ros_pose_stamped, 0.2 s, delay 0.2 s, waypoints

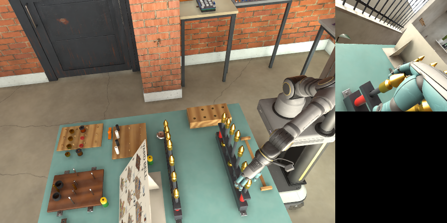R 435 434 170, 6 4 -100, 93 35 7, 60, tips 13 3 105, 20 76 106, 5 75 105. Base. Camera 735 861 1070, -3 -68 -73, -99 10 -5
pose: {position: {x: 0.4349, y: 0.4342, z: 0.1700}, orientation: {x: 0.570, y: 0.821, z: 0.031, w: 0.012}}
gripper: {position: 0.0603}
thumb: {thumb_x: 0.0128, thumb_y: 0.0027, thumb_z: 0.1048}
index: {index_x: 0.0199, index_y: 0.0759, index_z: 0.1055}
middle: {middle_x: 0.0049, middle_y: 0.0753, middle_z: 0.1054}
base: {forward: 0.0000, left: 0.0000, turn_left: 0.000}

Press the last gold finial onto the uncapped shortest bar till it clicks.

pose: {position: {x: 0.4304, y: 0.4308, z: 0.2363}, orientation: {x: 0.567, y: 0.823, z: 0.032, w: 0.013}}
gripper: {position: 0.0597}
thumb: {thumb_x: 0.0129, thumb_y: 0.0028, thumb_z: 0.1049}
index: {index_x: 0.0199, index_y: 0.0765, index_z: 0.1057}
middle: {middle_x: 0.0049, middle_y: 0.0749, middle_z: 0.1051}
base: {forward: 0.0001, left: 0.0001, turn_left: 0.000}
